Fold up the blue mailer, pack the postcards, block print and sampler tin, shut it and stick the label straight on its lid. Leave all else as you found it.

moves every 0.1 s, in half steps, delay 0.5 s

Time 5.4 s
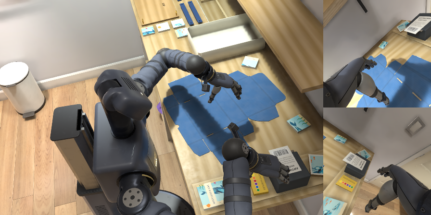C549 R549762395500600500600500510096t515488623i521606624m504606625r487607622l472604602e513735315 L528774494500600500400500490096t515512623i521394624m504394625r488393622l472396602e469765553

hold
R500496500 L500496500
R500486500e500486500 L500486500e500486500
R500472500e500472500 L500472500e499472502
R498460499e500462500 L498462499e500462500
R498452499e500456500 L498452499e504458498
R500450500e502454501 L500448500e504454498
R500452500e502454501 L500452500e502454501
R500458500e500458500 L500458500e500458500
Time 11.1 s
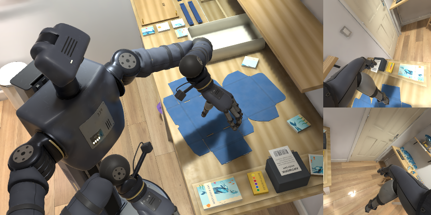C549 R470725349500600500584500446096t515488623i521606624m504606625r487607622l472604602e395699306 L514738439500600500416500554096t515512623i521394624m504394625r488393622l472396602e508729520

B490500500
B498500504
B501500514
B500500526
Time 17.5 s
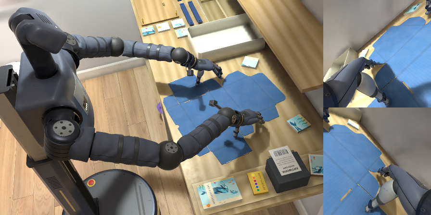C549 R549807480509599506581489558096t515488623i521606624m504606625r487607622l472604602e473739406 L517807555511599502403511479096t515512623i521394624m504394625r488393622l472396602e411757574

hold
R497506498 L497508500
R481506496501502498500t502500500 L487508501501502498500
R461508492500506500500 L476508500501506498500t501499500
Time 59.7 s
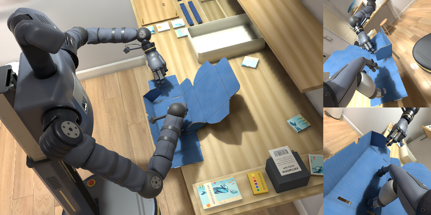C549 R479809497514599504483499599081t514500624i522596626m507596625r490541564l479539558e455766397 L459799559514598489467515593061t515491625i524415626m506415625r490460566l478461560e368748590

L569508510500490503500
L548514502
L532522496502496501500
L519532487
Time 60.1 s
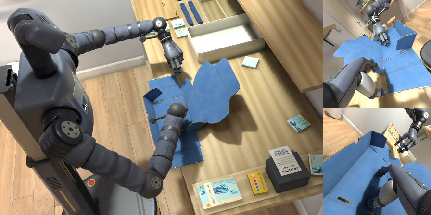C549 R479809497514599504483499599081t514500624i522596626m507596625r490541564l479539558e455766397 L479795569509599486457516589061t515491625i524415626m506415625r490460566l478461560e388753586

L510538480500500500500
L504542478500502500500
L500540480
L494528488500502497500
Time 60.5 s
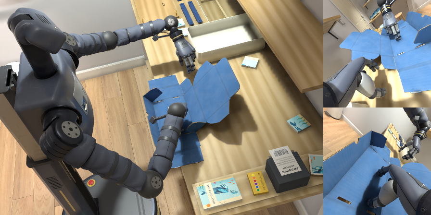C549 R479809497514599504483499599081t514500624i522596626m507596625r490541564l479539558e455766397 L492797570508599486451516586061t515491625i524415626m506415625r490460566l478461560e403753581

L487512498501504496500
L476498502503506492500
L463494500503510490500i500501500e449498523
L454492499503512485500
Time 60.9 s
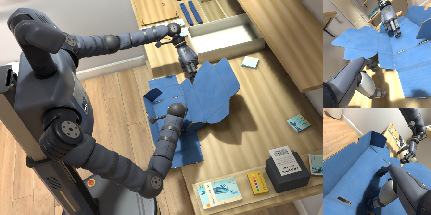C549 R479809497514599504483499599081t514500624i522596626m507596625r490541564l479539558e455766397 L493805566508599486451516586061t515491625i524415626m506415625r490460566l478461560e406756578

L453490493504512484500i501501500
L462488485504510484500
L471486475505508486500
L476484461506508485500
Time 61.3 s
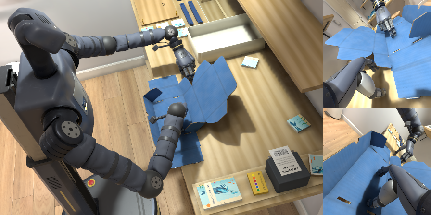C549 R479809497514599504483499599081t514500624i523596626m507596625r490541564l479539558e455766397 L489806565512598487455517588061t515491625i523415625m506415625r490460566l478461560e401758578

L479484450507506480500
L486488441506506482500
L497492439507504487500
L510500438506502492500
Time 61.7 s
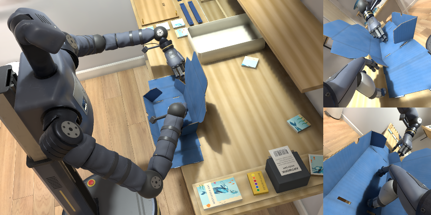C549 R479809497514599504483499599081t514500624i523595626m507596625r490541564l479539558e455766397 L480803563523597490464518592060t515491625i524416626m506415625r490460566l478461560e388757583

L519508440505502494500
L526514447504500495500m501498500
L533520455504498498500
L533526465m501498500
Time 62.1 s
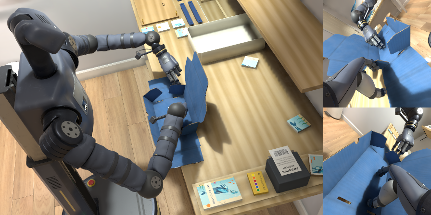C549 R479809497514599504483499599081t514500624i522595626m507596625r490541564l479539558e455766397 L476800552535593493471518594060t515491625i524416626m506417625r490460566l478461560e378757584

L528524478503500500500
L504506501m500498500
L483486520497500500500m500498500
L473478535496502502500
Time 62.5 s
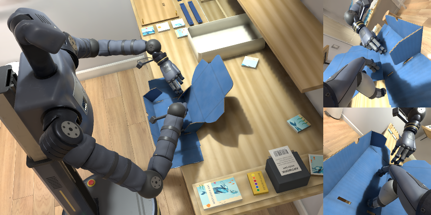C549 R479809497514599504483499599081t514500624i522596626m507596625r490541564l479539558e455766397 L480802540539592497472515595060t515491625i524416625m506417625r490460566l478461560e380761581

L473482545496502502500
L476488557495500504500
L483494564494500505500m499501500
L493500561495500506500
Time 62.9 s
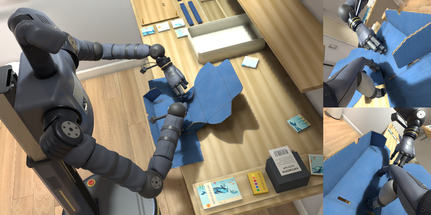C549 R479809497514599504483499599081t514500624i523596626m507596625r490541564l479539558e455766397 L483804537539592498472514595061t515491625i524416625m507415625r490460566l478461560e384764578

L498504550497500508500
L502504528
hold
hold
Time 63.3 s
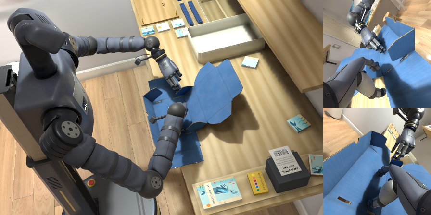C549 R479809497514599504483499599081t514500624i522596626m507596625r490541564l479539558e455766397 L476800547538592495472517594061t515491625i524416625m507414625r490460566l478461560e378759583

hold
hold
L488502506497498508500t500497500i500502500m500503500
L468500514494498515500t500491500i499505500m500504500r500500499l501500499
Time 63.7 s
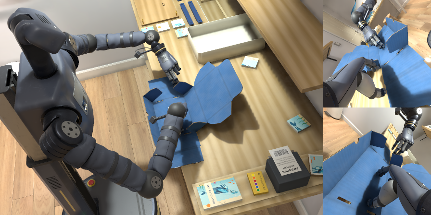C549 R479809497514599504483499599081t514500624i522596626m507596625r490541564l479539558e455766397 L475800556535594492471518594060t515491625i524416625m506415625r490460566l478461560e377756585

L443500521491498523500t500498500i500502500m500502500r500501500l501500500
L425504525485496528500t500489499i499506500m500506500r500500499l501500499
L420506522479488519500t499503500i500499500m501500500r500500501l500501500
L423508514474480506500m500499500
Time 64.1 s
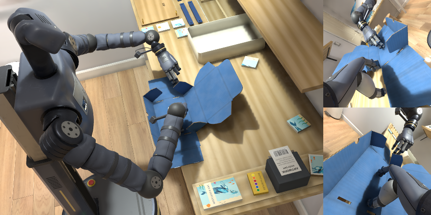C549 R479809497514599504483499599081t514500624i522596626m507596625r490541564l479539558e455766397 L475800556534594492471518594060t515491625i524416625m506415625r490460566l478461560e377756585

L431508507474478496500t500506500m500497500
L438508504474476491500e411492480
L439510503473476490500
L438512504473476490500
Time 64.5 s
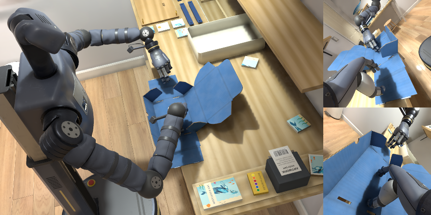C549 R479809497514599504483499599081t514500624i522596626m507596625r490541564l479539558e455766397 L461800560519597484465522591046t515483624i523421626m506421625r490460566l479461559e371751588

L437514502475476490500
L441516497477476488500
L446522493477476484500
L449528488478478479500e447538415
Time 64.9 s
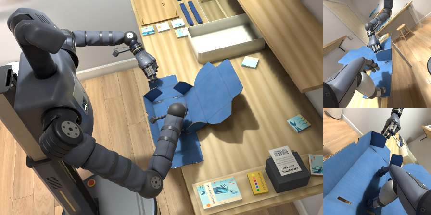C549 R479809497514599504483499599081t514500624i522596626m507596625r490541564l479539558e455766397 L445801561526591469451540578055t515488624i524419626m506418625r490460567l479461559e352748586

L456532486479480478500
L467536488479480478500
L485544497482480477500
L500554503483480476500
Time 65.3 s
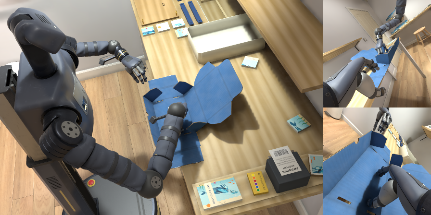C549 R479809497514599504483499599081t514500624i522596626m507596625r490541564l479539558e455766397 L432803560542581459444559558055t515488624i524419626m506418625r490460567l479461559e334754573

L511558505484480474500
L515560506485480472500
L517558507486480475500
L517554507486482478500e574548469
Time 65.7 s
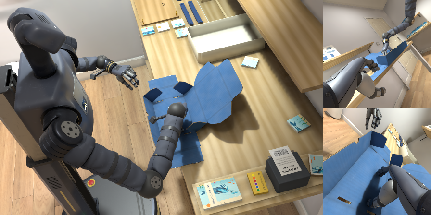C549 R479809497514599504483499599081t514500624i522596626m507596625r490541564l479539558e455766397 L424809558562565456448576538055t515488624i524419626m506418625r490460567l479461559e325763554

L524542508488486482500
L535530506492490487500
L549516511497494493500e558520498
L557504514e550516499
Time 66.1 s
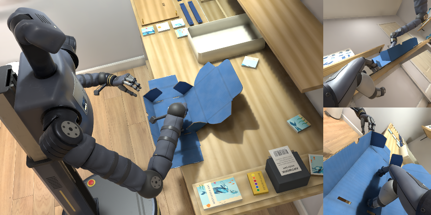C549 R479809497514599504483499599081t514500624i522596626m507596625r490541564l479539558e455766397 L426821559580545460461590521055t515488624i524419626m506418625r490460567l479461559e334776542

L549494511e530508502
L539486508
L530470507500504503500
L523452506502512504500
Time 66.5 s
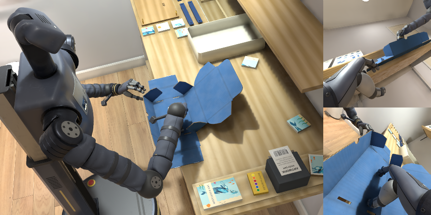C549 R479809497514599504483499599081t514500624i522596626m507596625r490541564l479539558e455766397 L432828561589531466472595511055t515488624i524419626m506418625r490460567l479461559e350784538

L516432502503522507500
L514418498503530510500
L516414484506534512500e472474546
L523418472508534513500e478474551
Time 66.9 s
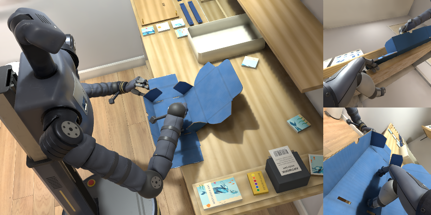C549 R479809497514599504483499599081t514500624i522596626m507596625r490541564l479539558e455766397 L442826563589530466472595511055t515488624i524419626m506418625r490460567l479461559e357786538

L525426461511534513500e488476548
L528436454512532514500i500498500e496478546
L531446446514530515500
L534458443517530514500
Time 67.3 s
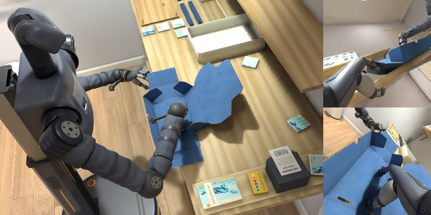C549 R479809497514599504483499599081t514500624i522596626m507596625r490541564l479539558e455766397 L445811562580536451469593519055t515488624i524419626m506419625r490460567l479461559e353784543

L534468443521528512500i501497500
L534474446524526508500
L533480450526522504500i501497500
L532486456530520502500i500497500
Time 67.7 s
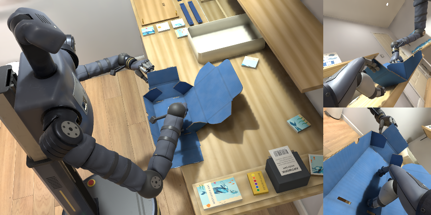C549 R479809497514599504483499599081t514499624i522595626m507596625r490541564l479539558e455766397 L449795553561549437466587535054t515488624i523420625m506418625r490460567l479461559e349778554

L528490464533516502500i500497500e534478539
L524494470534512500500
L520496475532510501500
L516498482524506500500
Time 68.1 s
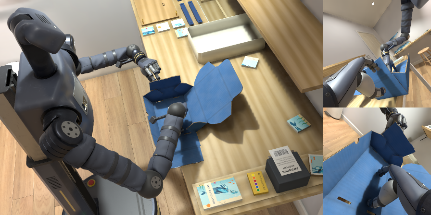C549 R479809497514599504483499599081t514499624i522595626m507596625r490541564l479539558e455766397 L455789540543564436469577556055t515488624i524419625m506418625r490460567l479461559e355774563

L507502497504500501500
L496504512486496499500
L489506519473492500500
L485508524468490499500i500499500
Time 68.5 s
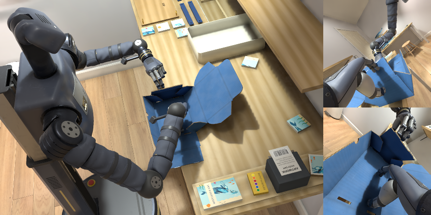C549 R479809497514599504483499599081t514499624i522595626m507596625r490541564l479539558e455766397 L460787533536579450476560577055t515488624i524418625m506418625r490460567l479461559e362770571

L483512530468488499500
L480514538470484501500i500501500
L477516545474482499500i500501500
L477516550478484499500
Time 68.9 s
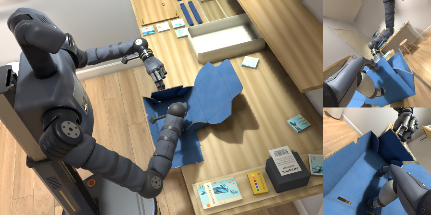C549 R479809497514599504483499599081t514499624i522596626m507596625r490541564l479539558e455766397 L460787534536578449476560576056t515488624i524417625m506418625r490460567l479461559e364769572

L484512560493492503500i500501500e487490508
L490506569506500505500e504476535
L498498568515506506500e515470545
L502490558520508507500e516466546
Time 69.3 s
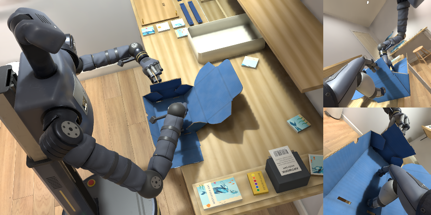C549 R479809497514599504483499599081t514500624i522596626m507596625r490541564l479539558e455766397 L455789540543565437469576557056t515489624i524417625m506418625r490460567l479461559e357773566

L507476549523508509500
L510468544523510512500
L513462544526512511500
L511460543526512511500
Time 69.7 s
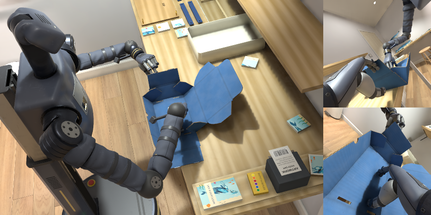C549 R479809497514599504483499599081t514499624i522596626m507596625r490541564l479539558e455766397 L451790554545563437466577553055t515489624i524418625m506418625r490460567l479461559e354772566

L510468534522508511500
L508480523515506506500
L506492512508504503500
hold
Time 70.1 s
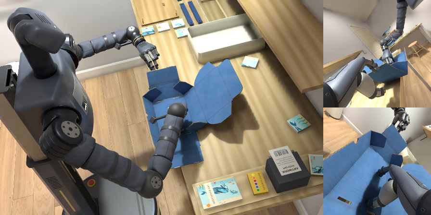C549 R479809497514599504483499599081t514500624i522596626m507596625r490541564l479539558e455766397 L452785565536576446466564568055t515489624i524418625m506418625r490460567l479461559e358763577

hold
hold
R502506494499502502500 L507494490506502502500t500508500i500492500m500491500
R502482494 L512486477513504502500t500515500i500485500m500485500
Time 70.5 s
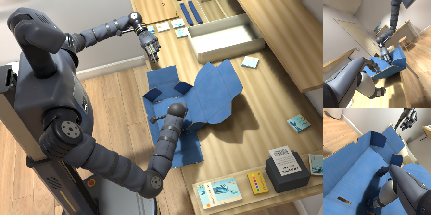C549 R479809497514599504483499599081t514499624i522596626m507596625r490541564l479539558e455766397 L453779572528585456467552579055t515489624i524418625m506418625r490460567l479461559e363754585

R501442498499502502500t501499500 L518478464522506504500
R500410500500502500500t500498500i500501500m500501500r500500502l500500501 L521470451529508504500e515464523
R498414499i500501500 L524466439534508505500
R497436493t500499500 L529472429533508506500
R497456480506502499500 L535484417526506504500
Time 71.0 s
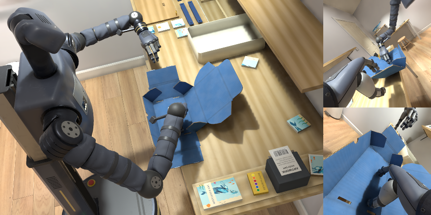C549 R479809496514599503484499599082t514499624i523597625m507596625r490541564l479539558e455766396 L453779571527586457467550580059t515490624i524416625m506416625r490460567l479461559e363753586

R494472464508502499500 L539494405522504504500
R489490450513502499500 L539500398516504504500
R487504439516502499500 L538502399515504503500
R484516420518504498500 L536506405513504502500
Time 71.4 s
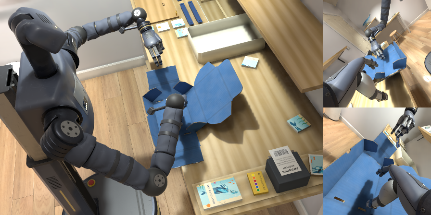C549 R479794496514599503485499599085t515497624i523597626m507596625r490540566l478539559e459761396 L458773562522594475470531590085t515503624i524403625m506403625r490460567l479461559e367747590

R480520404524504498500 L533508413512502504500
R478522398527504497500 L527524428510502503500
R474520400527506497500 L520542445507502500500
R462516416523506499500 L511564468504500501500
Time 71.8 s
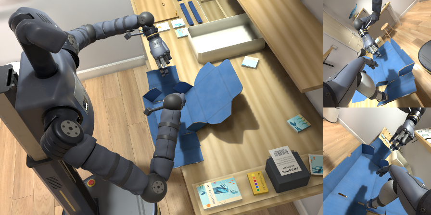C549 R478787489515599509487493599085t515496624i523597626m507596625r490541566l478539559e457760387 L466771543517598491473513595085t515504624i524403625m506403625r490460567l479461559e382748590

R447512433518504498500e431448414 L504580488
R431510448517504500500 L500594500
R420508460514506501500 L499598502
R431504470512506501500 L498590499
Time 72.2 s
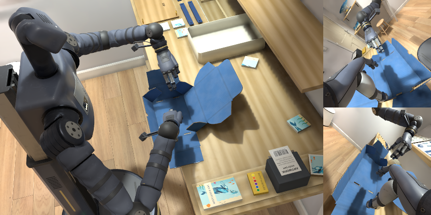C549 R474791470517595525489477597085t515496624i523597626m507596625r490541566l478539559e442760362 L473774524514599501475503597085t515504624i524403625m506403625r490460567l479461559e398754582

R451502479509504501500 L500574500
R475502490 L502554501
L502538501
L500530500
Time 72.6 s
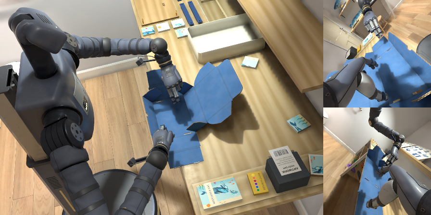C549 R463793455519590539493462592085t515496624i523597626m507596625r490541566l478539559e426749342 L475791520513599503475500597085t515504624i524403625m506403625r490460567l479461559e397760578

L497526500r500500499
L497528500
R503502502500500500500
Lt501498501
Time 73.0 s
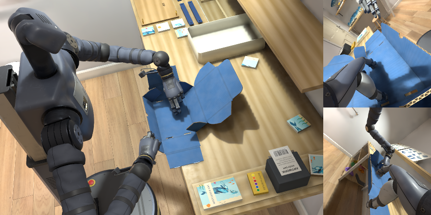C549 R452793450520587544496456590085t515496624i523597626m507596625r490541566l478539559e418742335 L475807520514599503475501597085t515504624i524403625m506403625r490460567l479461559e394765575

Lt502497501
Li502497500
L499528504
Lt502496501
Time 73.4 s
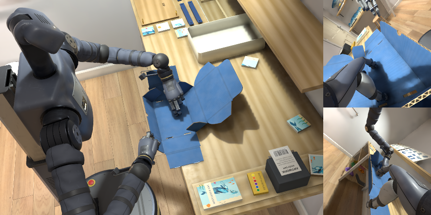C549 R451793450520587544496456590085t515496624i523597626m507596625r490541566l478539559e419742336 L475809520515599502475502597086t514505624i523404625m506403625r490460566l479461559e393765574

R507502500
hold
Lt502496500i502497499
R504500501
hold
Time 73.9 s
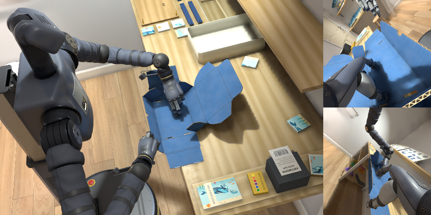C549 R451793450521587544496456590085t515496624i523597626m507596625r490541566l478539559e418742336 L475809520515599502475502597086t514505624i523404626m506403625r490460566l479462559e393766574

R502506501497498500500t500508500i500492500m500491500 Lt502496501i502497500
R497514500491498499500t500512500i500489500m500488500
R494526498482498494500t500511500i500489500m500494500 Lt502495501
R491540499474498491500t500504500i500496500m500496500
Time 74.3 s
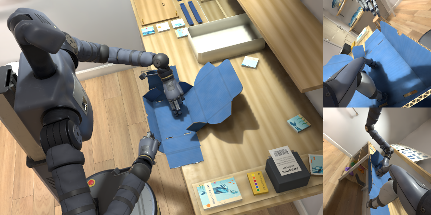C549 R451794450521587544496456590085t515496624i523597626m507596625r490541566l478539559e419742336 L475809520515599502475502597086t515504624i524404625m506403625r490460566l479462559e393765574

R491546499471498489500t500502500m500497500 Lt502495501
R491544496471500489500t501515499i500494500m499490499r500500498l501500499 Li501497500
R498534496476500492500t500504500i500498500m500498500r500500499l501500500
R508522499485500497500t500497500i501500500m500502500r500499500
